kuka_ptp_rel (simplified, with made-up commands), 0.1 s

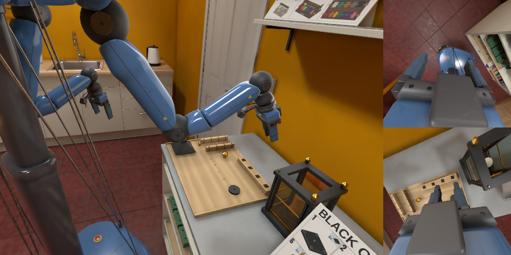R joints 43 25 102 -1 -103 1, 484 -592 277, 29 -29 -91, -70 -72 1, 32. L joints 6 -27 138 0 -99 0, 303 239 157, 20 2 -98, 10 -99 0, 94. Torso joints 831. Base. Camera -267 -736 671, 72 50 -48, 59 -80 6

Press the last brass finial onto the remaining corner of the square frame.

R: PTP_REL {A1 -2.13, A2 -0.59, A3 -0.67, A4 0.37, A5 0.82, A6 -0.34}
